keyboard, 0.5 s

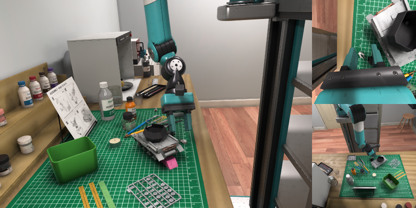R 55 328 641, 5 85 -52, -98 -7 -21, 38. Camera 394, -2 36 93, 100 6 0

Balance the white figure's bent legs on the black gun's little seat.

> d7 f10 w5 i13 q15 j5
